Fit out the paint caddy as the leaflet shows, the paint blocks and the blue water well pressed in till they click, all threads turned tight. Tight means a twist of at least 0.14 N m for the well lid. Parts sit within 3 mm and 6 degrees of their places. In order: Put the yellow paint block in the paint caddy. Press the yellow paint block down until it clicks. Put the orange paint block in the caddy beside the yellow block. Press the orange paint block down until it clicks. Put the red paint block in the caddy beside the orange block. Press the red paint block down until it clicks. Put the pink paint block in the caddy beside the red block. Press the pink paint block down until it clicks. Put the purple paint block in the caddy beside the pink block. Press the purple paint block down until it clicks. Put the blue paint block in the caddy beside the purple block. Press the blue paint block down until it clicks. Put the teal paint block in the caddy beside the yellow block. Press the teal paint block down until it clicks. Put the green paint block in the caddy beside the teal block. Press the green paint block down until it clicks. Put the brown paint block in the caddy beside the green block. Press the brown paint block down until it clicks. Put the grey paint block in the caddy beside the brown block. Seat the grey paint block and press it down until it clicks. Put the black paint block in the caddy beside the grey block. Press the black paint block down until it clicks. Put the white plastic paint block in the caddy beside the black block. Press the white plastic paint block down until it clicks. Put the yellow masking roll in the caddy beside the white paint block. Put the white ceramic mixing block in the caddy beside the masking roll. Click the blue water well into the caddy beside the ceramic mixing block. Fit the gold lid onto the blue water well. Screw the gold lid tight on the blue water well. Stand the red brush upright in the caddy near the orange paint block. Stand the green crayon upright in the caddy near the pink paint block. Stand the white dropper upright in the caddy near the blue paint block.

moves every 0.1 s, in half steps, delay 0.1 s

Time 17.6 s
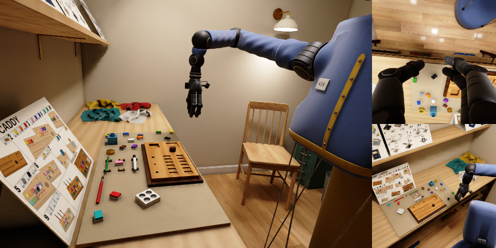C518 R514568527500600499530499405042t500466676i515531678m485531678e576463613

R502494499
R502496499501500502500
hold
hold
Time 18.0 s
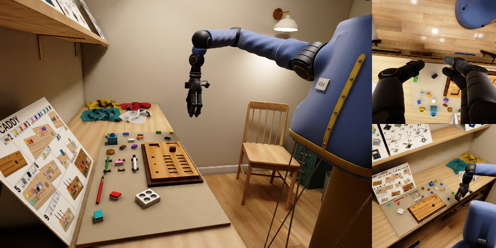C518 R514568527500600500530500405042t500466676i515531678m485531678e577462612

hold
hold
R503496498
R505494497
R505494497
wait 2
